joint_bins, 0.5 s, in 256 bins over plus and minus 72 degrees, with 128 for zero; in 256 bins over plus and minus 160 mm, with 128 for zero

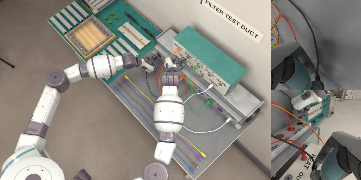R joints 135 14 -87 55 86 -39 -72, 1101 66 274, 88 -10 -47, 0 98 -20, 0, tips 20 45 153, 24 73 155, 9 56 78. L joints 125 40 -96 68 87 -33 -97, 1082 293 48, 88 25 -40, -1 86 52, 1, tips 21 -42 153, 24 -72 154, 9 -56 79. Torso joints 270. Base. Camera 546 -370 1479, 18 37 -91, 75 -65 -12

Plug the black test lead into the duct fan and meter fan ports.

128 128 128 128 128 128 128 0 128 119 132 126 137 131 128 128 128 128 128 128 128 128 128 128 0 128 128 129 128 128 128 128 128 128 128 128 128 128
